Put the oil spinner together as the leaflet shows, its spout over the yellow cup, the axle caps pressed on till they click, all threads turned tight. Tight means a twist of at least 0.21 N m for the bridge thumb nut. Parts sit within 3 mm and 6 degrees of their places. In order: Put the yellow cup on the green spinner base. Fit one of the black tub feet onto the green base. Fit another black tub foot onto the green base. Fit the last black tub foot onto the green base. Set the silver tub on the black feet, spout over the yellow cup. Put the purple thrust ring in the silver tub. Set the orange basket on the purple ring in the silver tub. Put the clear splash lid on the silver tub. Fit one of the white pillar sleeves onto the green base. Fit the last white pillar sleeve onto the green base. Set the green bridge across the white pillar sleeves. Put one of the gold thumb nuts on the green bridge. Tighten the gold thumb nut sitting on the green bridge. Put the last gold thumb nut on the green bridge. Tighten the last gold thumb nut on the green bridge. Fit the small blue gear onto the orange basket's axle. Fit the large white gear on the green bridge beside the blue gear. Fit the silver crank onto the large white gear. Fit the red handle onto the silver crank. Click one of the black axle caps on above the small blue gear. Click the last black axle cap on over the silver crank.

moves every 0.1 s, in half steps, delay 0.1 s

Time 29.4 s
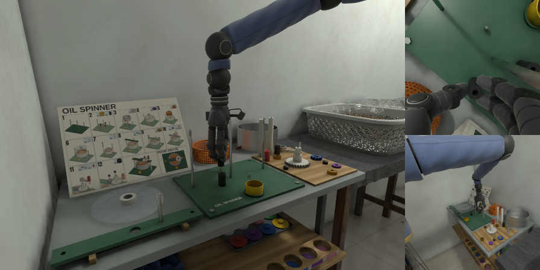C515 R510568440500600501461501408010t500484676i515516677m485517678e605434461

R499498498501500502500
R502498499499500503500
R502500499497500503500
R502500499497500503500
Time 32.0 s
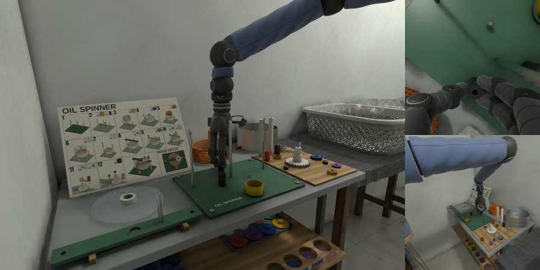C515 R511574441497600497461496408012t500482676i515516678m485517678e609438463

Rt500497500i500504500m500504500
Rt500495500i500505500m500505500
Ri500505500
Rt500497500
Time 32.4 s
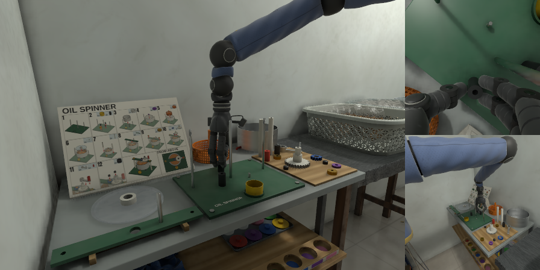C515 R510574441497600497461496408019t500479676i515520678m485521678e609438463

R501492497
R501470497
R499444498
R499416496
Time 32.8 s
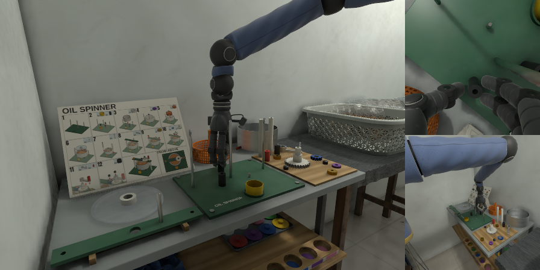C515 R511572441497600497461496408025t500476676i515523678m485523678e609437463

R501398496e510444499
R504390499e514436498
R507388502e518438498
R518394509e528444501
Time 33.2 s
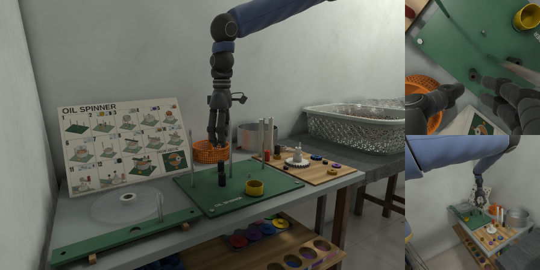C515 R511552441496600498461496408025t500476676i515523678m485523678e613425463

R529398518e540448506
R550414530503492501500e559454512
R566426539507484502500e575456515
R579446548509478503500e588466519
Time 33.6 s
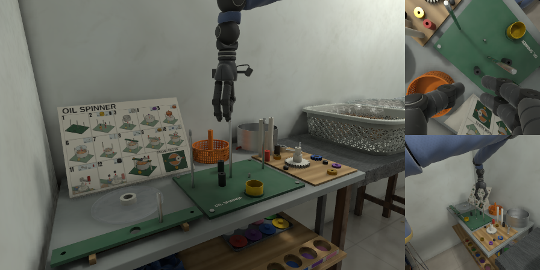C515 R517531445495600498463497407025t500476676i515523678m485523678e624413465

R584464550512476504500e595476521
R587478553512476504500e602486521
R587484553510478505500e606496520
R590490555510480505500e611504518
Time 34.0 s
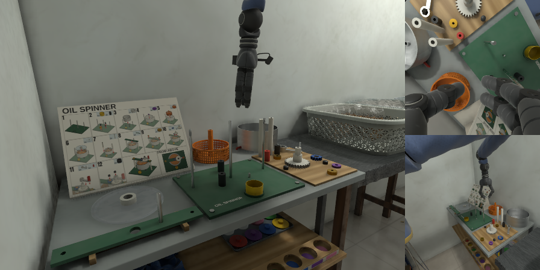C515 R535523456491599506479504402025t500476676i515523678m485523678e645406469

R592490556510480505500e612508514
R592496554512478504500e613516511
R589504553512476504500e614524509
R584524550512476504500e609536506
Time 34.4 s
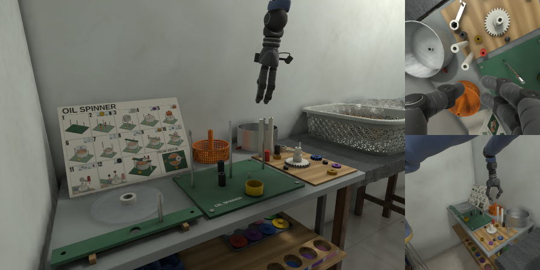C515 R554522469485598511494511401025t500476676i515523678m485523678e670407472

R576546546510478505500e598544504
R561570537
R542586524503496501500
R523598513
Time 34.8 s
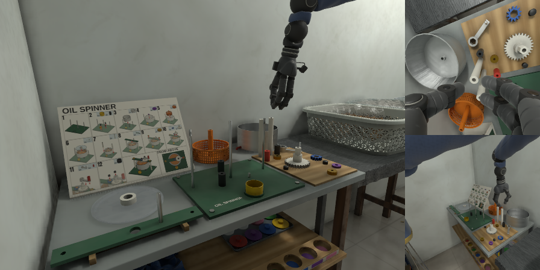C515 R571534480480597515508517402025t500476676i515523678m485523678e691418473

R512602504e495548510
R506602498e484544509
R503598495
R501580496e488554508
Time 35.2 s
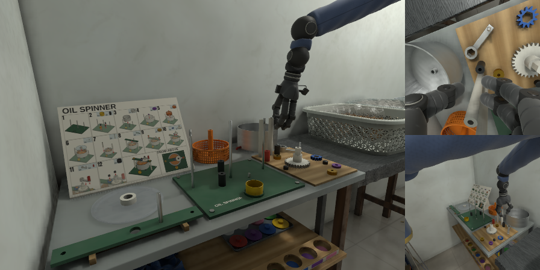C515 R574553482481597515509517402025t500476676i515523678m485523678e689425475

R499554498e500556506
R499526498e509540503
hold
hold
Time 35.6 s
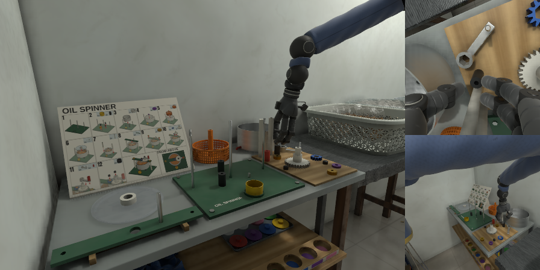C515 R574567482481597515509517402025t500476676i515523678m485523678e687435476

hold
hold
hold
R501512497
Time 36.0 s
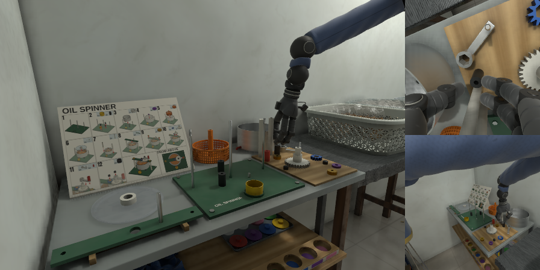C515 R574567482480597516509518402025t500476676i515523678m485523678e688435476

R501526497
R499532498
R499528498t500503500i500496500m500495500
R501518496t500504500
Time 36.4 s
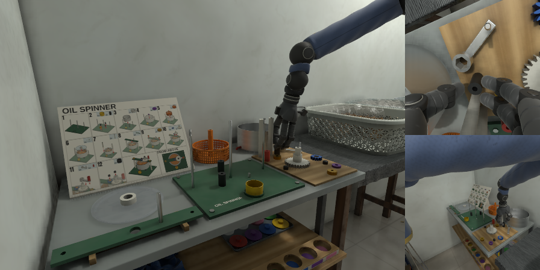C515 R574573482481597516509517402025t500476676i515523678m485523678e686437476

R501506496i500496500m500495500
Rt500504500i500496500m500494499
Rt500504500i500496500m500495500
Rt500504500i500496500m500495500
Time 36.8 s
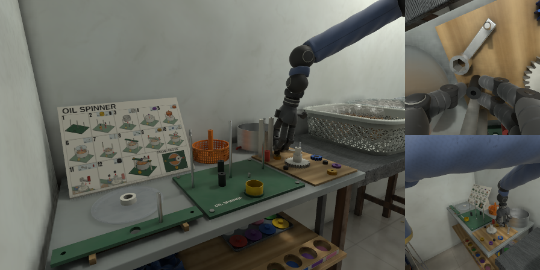C515 R574575482480597516509518402015t500480676i515518678m485517678e686439477

Rt500501500i500499500m500499500
Rt500505498i500497499m500496498
Rt500511495i500493497m500492496
R499492498t500515494i500490496m500489495
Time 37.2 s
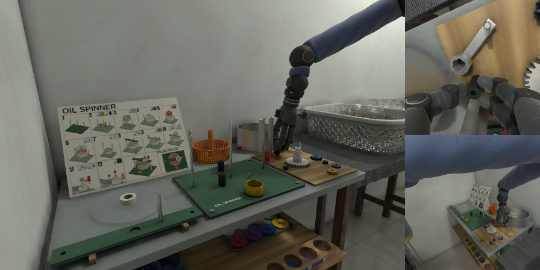C515 R574574482480597516509518402013t500481677i515517678m485516678e686439477

R499468498t500513495i500490496
R501440497i500490496m500488495e509472497
R501412496i500489496
R499392496
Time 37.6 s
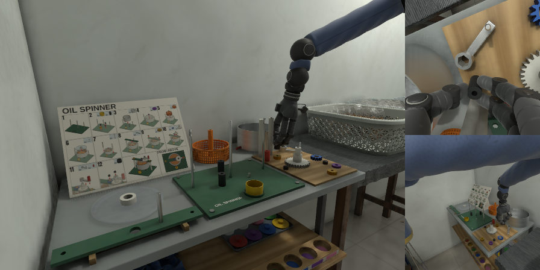C515 R574566482480597516509518402010t500483676i515517678m485516678e687436476

R499386498
R497384497e518456492
R495386491e508450491
R488386483501502497500e499450492
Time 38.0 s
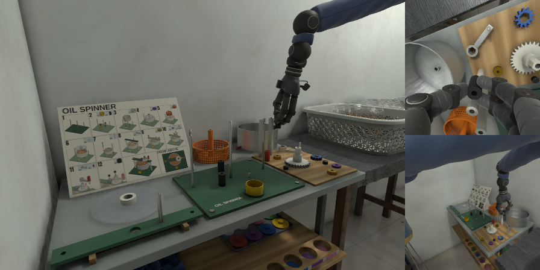C515 R574543482480597516509518402010t500483676i515516677m485516678e693427474

R476394466501504497500e484456495
R464406449499508498500e463454495
R452428432499518498500e436454498
R443450418499526498500e411458498
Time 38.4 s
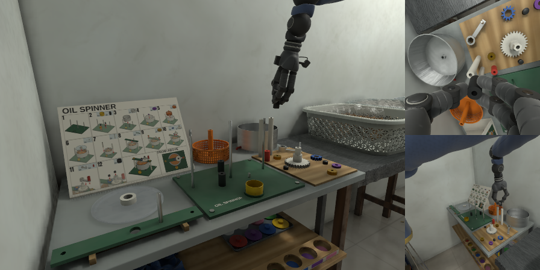C515 R568522474480597517504518402010t500483676i515516677m485516678e690416473

R435470410499528498500e394464497
R433484406500528500500e388470493
R435494406500526500500e384474488
R435498406500524500500
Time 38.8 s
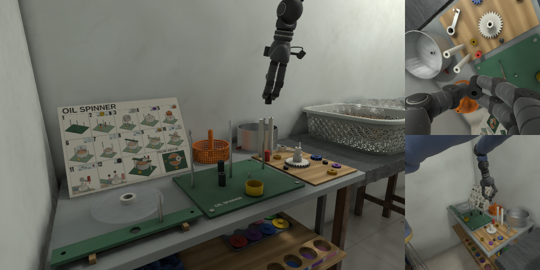C515 R555517455485597521483518403010t500483676i515516677m485516678e669407472

R435506406500526500500
R438520409499528498500e374492474
R441538416500524500500e376478463
R450558426500520500500e388494465
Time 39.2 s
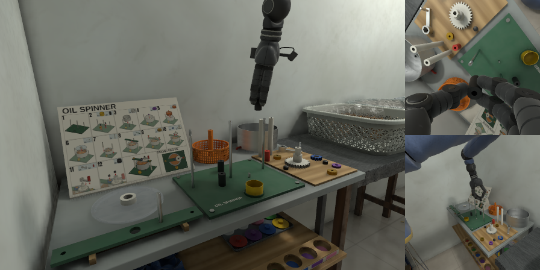C515 R541521436489597523465518408010t500483676i515516677m485516678e641403467

R465580444500512500500e414532482
R477596461498504501500e437562495
R489604480e457572504
R495606491e469576508
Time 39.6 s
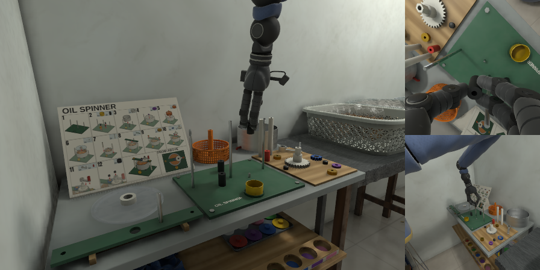C515 R533539426492597524458518411010t500483676i515516677m485516678e620407462

R501608497e475580508
R501604497
R501584497e496584514
R502558499
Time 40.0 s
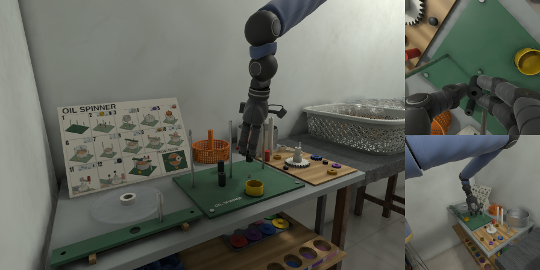C515 R533562425492597523458518411010t500483676i515516677m485516678e613422463

R502532499
R502512499
R501500497
hold
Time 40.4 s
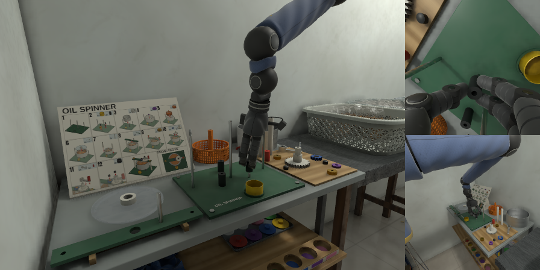C515 R533568425491597523458518411010t500483676i515516677m485516678e613431464

hold
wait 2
R499498498498500501500
hold
R502498499496500501500
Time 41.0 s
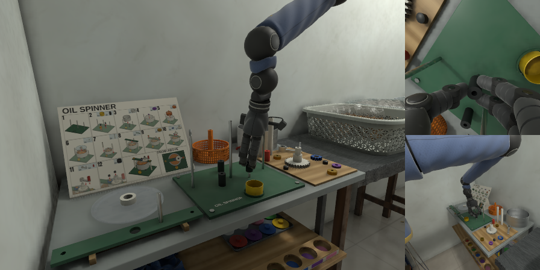C515 R533569425491597523458517411010t500483676i515516677m485516678e613431464

hold
R501500497496500501500
R499500496496500501500
R499498498496500501500
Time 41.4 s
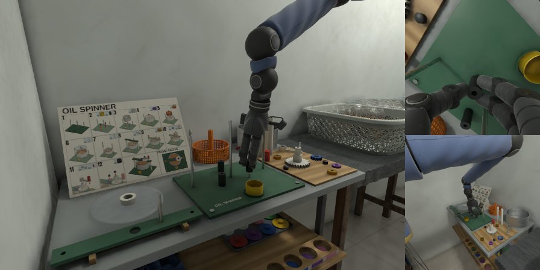C515 R533569425490597520458514410010t500483676i515516677m485516678e616432465

R501498497496500501500
R501498497496500501500
R501498497496500501500
R500498500496500501500
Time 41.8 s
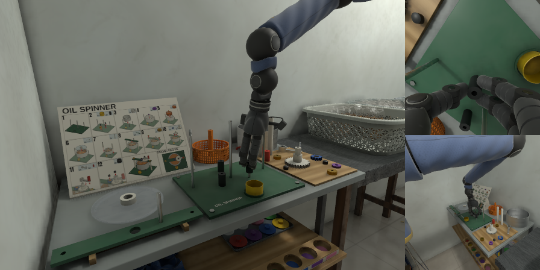C515 R533569425489598517458511410010t500483676i515516677m485516678e619433467

R500498500496500501500
R499498498
R501502496498500501500
R501506496
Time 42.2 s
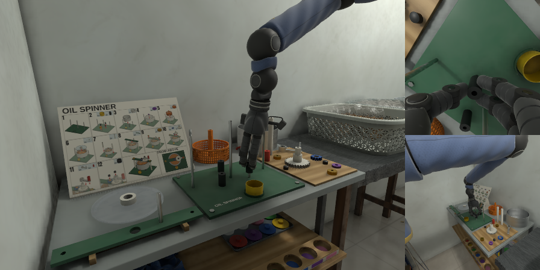C515 R533569426489598515458509410010t500483676i515516677m485516678e620433467

R499508498
R499508498
R501508497
R501508497
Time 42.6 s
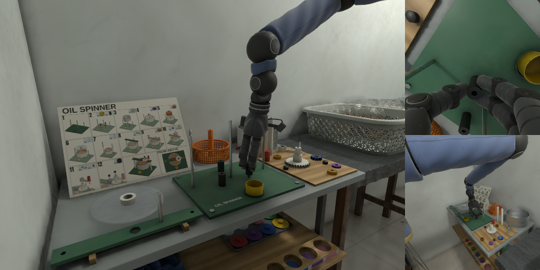C515 R533572426489598514458508410010t500483676i515516677m485516678e620435467

R501508497
R499508498
R499506498
hold
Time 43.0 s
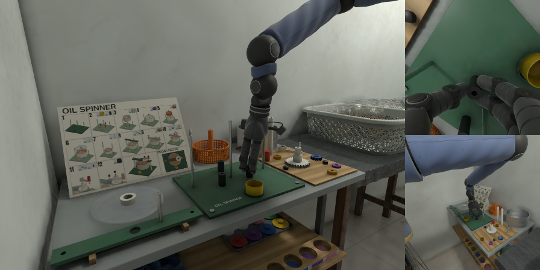C515 R533574426489598514458508410010t500483676i515516677m485516678e620437468

hold
Rt500508497i500492497m500491497
R499494496t500503499i500497499m500497499
Rt500499500i500501500m500501500
Rt500498500i500502500m500502500
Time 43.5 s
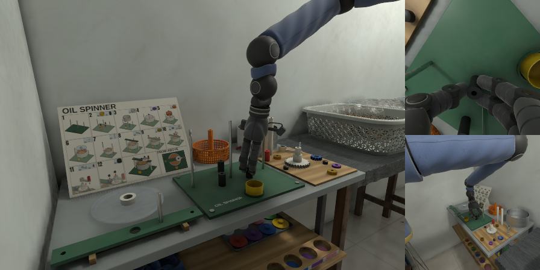C515 R533574426489598514458508410012t500482676i515516678m485516678e620437468

Rt500497500i500503500m500503500
Rt500496500i500504500m500504500
Ri500504500m500504500
Rm500504500
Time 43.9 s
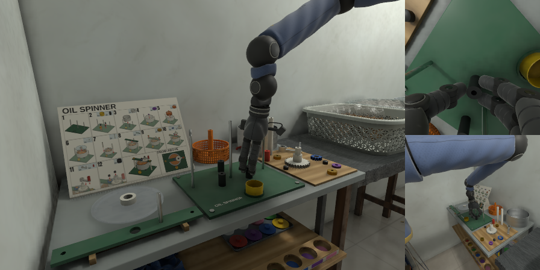C515 R533574426489598514458508410019t500479676i515520678m485520678e620437467

R501492497t500498500i500502500
R501468497e506478500
R501440497
R502410499i500501500
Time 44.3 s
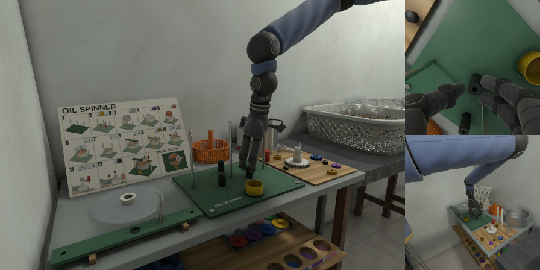C515 R533568426488598514458508410024t500476676i515523678m485523678e621432467

R503392503t500499500e525436500
R506390517e537432503
R509396535t500495500i500505500m500505500e548440505
R516412554t500487500i500513500m500513500
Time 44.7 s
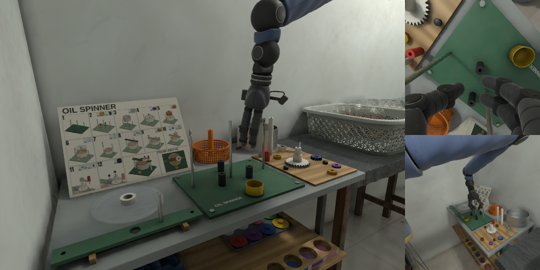C515 R534548428488598515458508410025t500475676i515523678m485523678e626421468

R520432567497502497500t500479500i500521500m500521500
R522454573494502496500t500475500i500525500m500526500
R521470577496502495500t500473500i500527500m500527500e552490510
R523484577496504495500t500473500i500528500m500528500
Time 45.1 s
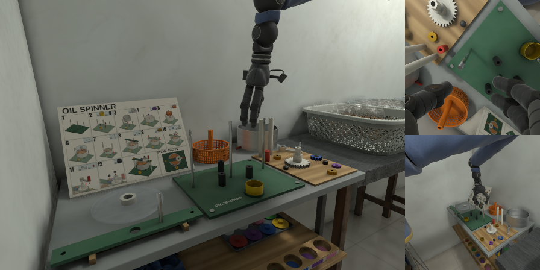C515 R539536443490599512457506410071t500452676i515546678m485546678e640414470

R521490577496504495500t500474501i500528500m500525500
R524496579t500473500i500526500m500523500
R524498580499502496500t500478500i500519500m500518500e534506508
R524496580497502497500t500485499e529504505
